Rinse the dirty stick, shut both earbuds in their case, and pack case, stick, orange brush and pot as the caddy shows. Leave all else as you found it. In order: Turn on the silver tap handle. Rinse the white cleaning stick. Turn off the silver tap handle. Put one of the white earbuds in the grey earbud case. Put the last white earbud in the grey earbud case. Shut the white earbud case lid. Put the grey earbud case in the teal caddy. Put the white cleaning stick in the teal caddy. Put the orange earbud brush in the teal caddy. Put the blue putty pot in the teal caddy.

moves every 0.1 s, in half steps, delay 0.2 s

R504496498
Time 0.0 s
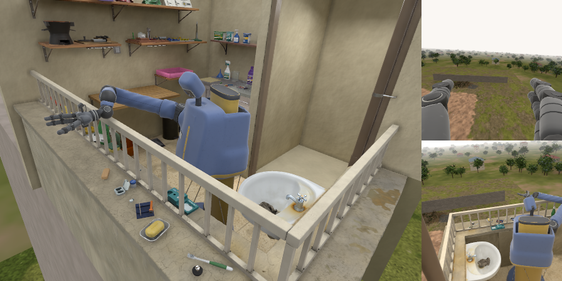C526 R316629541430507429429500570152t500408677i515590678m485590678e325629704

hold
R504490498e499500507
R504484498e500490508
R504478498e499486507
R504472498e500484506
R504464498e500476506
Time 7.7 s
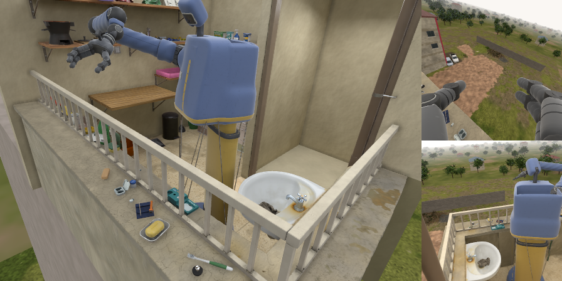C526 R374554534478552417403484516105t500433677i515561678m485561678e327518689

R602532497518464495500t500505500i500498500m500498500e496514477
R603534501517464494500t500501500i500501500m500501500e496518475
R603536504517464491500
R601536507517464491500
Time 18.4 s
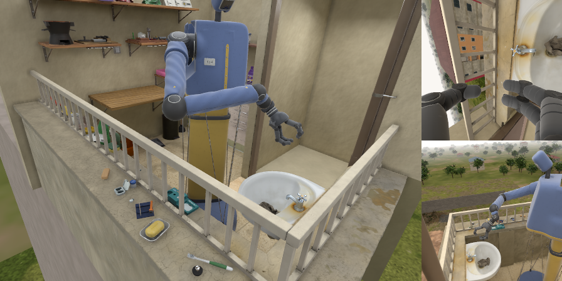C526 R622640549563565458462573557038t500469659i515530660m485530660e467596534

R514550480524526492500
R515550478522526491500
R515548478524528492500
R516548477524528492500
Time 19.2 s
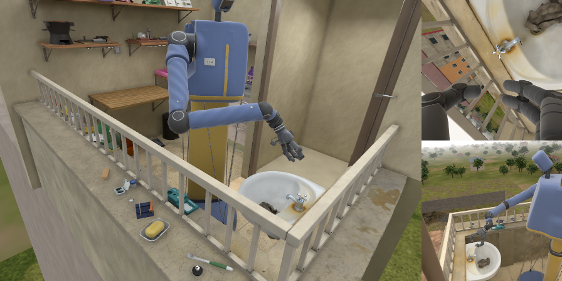C526 R628662538554574460501547588038t500469659i515530660m485530660e472618547

R516546477524528492500
R518544478524528495500
R519544477524528495500
R518544475524528495500
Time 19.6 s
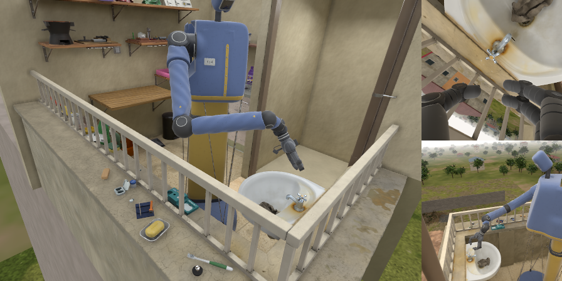C526 R632674532549580464525527593038t500469659i515530660m485530660e477626555

R519544477522528494500
R518542475521530495500
R518542478523530496500
R518538478523530496500
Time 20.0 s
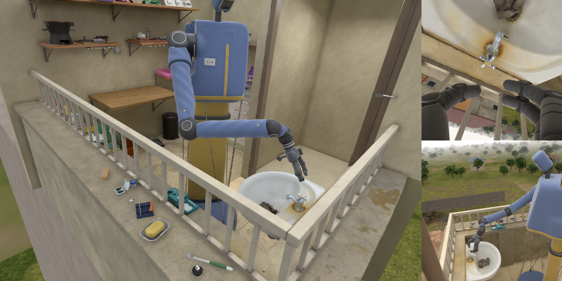C526 R635683527545583468543512590038t500469659i515530660m485530660e484632562

R518536478520528497500
R514530483516522498500
R510522490513516498500
R504510496507510498500
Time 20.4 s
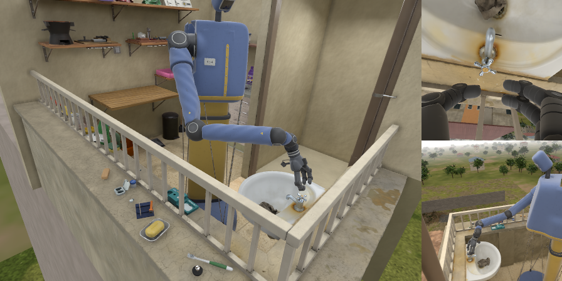C526 R638692523541587473560497580038t500469659i515530660m485530660e492635568

hold
hold
hold
hold
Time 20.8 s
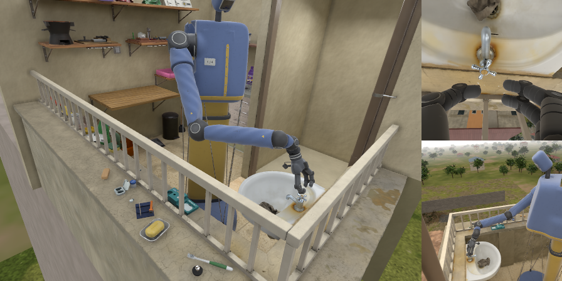C526 R639693522540588474563494577038t500469659i515530660m485530660e494636569

hold
hold
R500496500
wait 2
R500498503
hold
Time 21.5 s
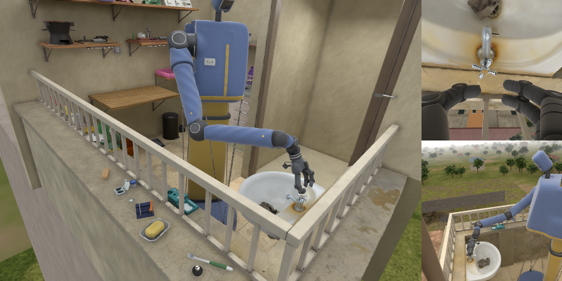C526 R639693522540588474563494577038t500469659i515530660m485530660e494636569

hold
R499506499500496500500
R496514496500492500500
R491522492500488500500
R491528492499486499500
R491532492500486500500
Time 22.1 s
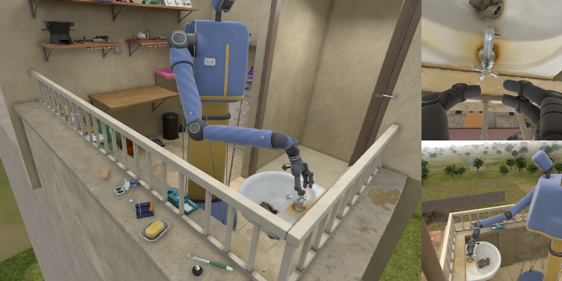C526 R638696520542588476559494581038t500469659i515530660m485530660e492635567

R494532495500490500500
R499526499
R499520501t500504500i500496500m500496500
R502512504t500512500i500488500m500488500
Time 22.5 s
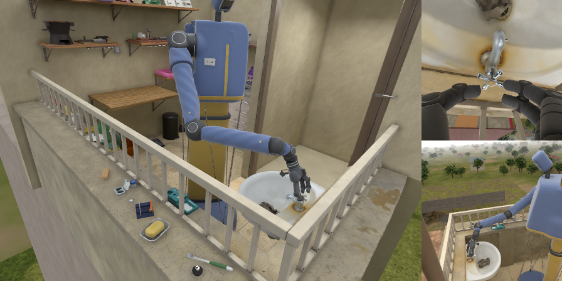C526 R637703519543588479553494585038t500469659i515530660m485530660e490635566

R500508503
Rt500500499i500499499m500499499
R502500504500498500500t500499499i500501499m500502499
Rt500501498i500498498m500500499
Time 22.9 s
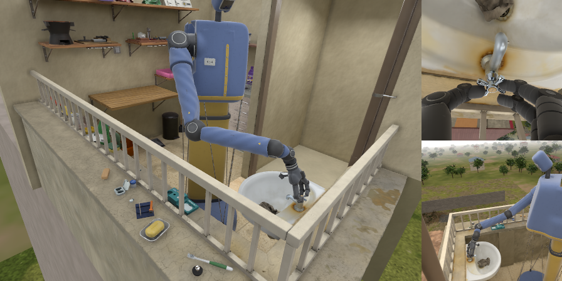C526 R636705519544587479553494584021t500477659i515522661m485520660e490635566

Rt500504499i500496499m500498500
Rt500504499m500497500
Rt500504498i500496499m500497499
Rt500505498
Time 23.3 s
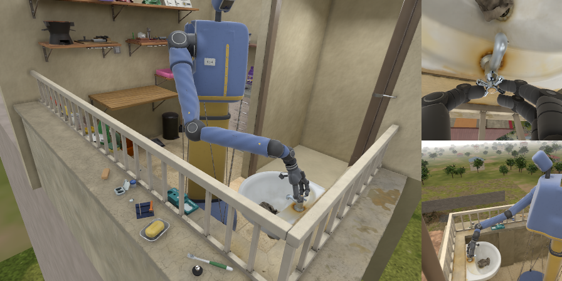C526 R636705519544588479553494585022t500477658i515522660m485520659e490635566

R501498501500494500500i500495498m500497499
R501500501500486500500t500505499
R500500503499478501500i500494498m500497500
R502500504500474500500t500504500
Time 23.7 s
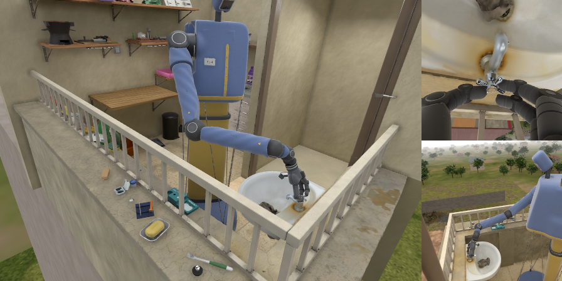C526 R637705519545587482547494588017t500480656i515521660m485517658e490634566

R502500504500470500500t500505499i500492498m500497500
R502500504500468500500t500506498i500492497m500497499
R502500504500468500500t500507498i500491496m500497499
R503500506500468500500i500490496m500497499
